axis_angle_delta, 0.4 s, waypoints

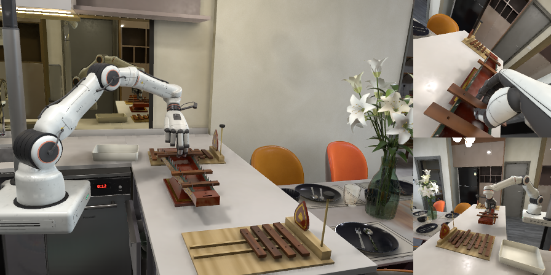R 546 382 136, 0 -1 -100, 16 -99 1, 19, tips 22 46 176, 34 86 178, 9 87 178, -14 61 79, -31 59 72. Base. Camera 476 -1143 589, 12 96 -24, 99 -11 5

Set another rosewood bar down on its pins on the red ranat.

position: 0.0 0.0 -0.7; gripper: 0.4; thumb: 0.2 2.5 -0.8; index: -0.3 -1.3 -0.4; middle: -0.1 -1.2 -0.5; ring: 0.0 0.0 0.0; little: 0.1 0.0 0.0
